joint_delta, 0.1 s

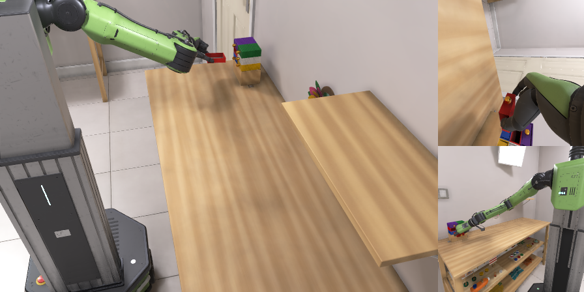R joints -13 60 90 -45 13, 437 -635 105, 0 -79 -62, 100 1 -2, 32, tips 15 15 124, 15 79 125, 6 45 64, -10 43 57. Torso joints 726. Base. Camera -1057 -337 895, 74 -17 -65, -23 -97 -1

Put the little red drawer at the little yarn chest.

R502498498501498485t499507500i502493500m500500500r500500500 T501 B500500500
